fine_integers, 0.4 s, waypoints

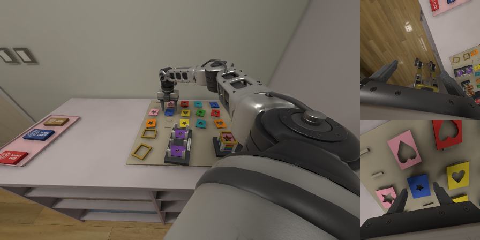R 526 -479 898, 0 0 -100, -85 -52 0, 65. L 481 206 1340, 0 0 -100, 0 -100 0, 110. Base. Head -50 40. Camera 95 -65 1315, 49 -59 -64, -77 -64 0
52575,-47856,89794,27394,-15321,-58,6468,48094,20636,133976,31410,16,13,11000,0,0,0,-8715,6998

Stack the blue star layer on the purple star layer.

52611,-47820,88756,27406,-15315,-48,6468,48087,20638,133981,31410,16,13,11000,2,2,1,-8707,6992
